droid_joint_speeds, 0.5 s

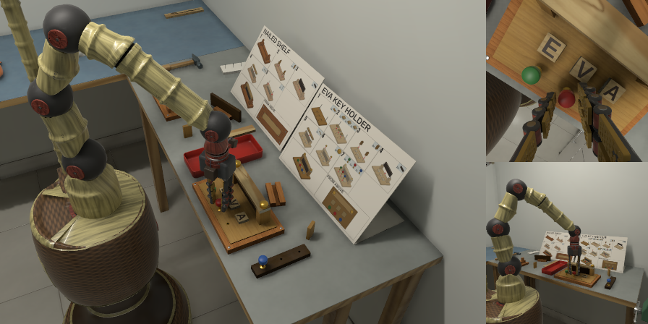R joints 36 -11 28 113 0 50 106, 363 -240 69, 0 0 -100, 62 -79 0, 33. Torso joints 101. Base. Camera 44 -1112 1073, 30 67 -68, 91 -42 0

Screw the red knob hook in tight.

[-0.01, 0.01, 0.00, -0.01, -0.01, 0.01, -2.18, 0.75, 0.000, 0.000, 0.000, 0.000]
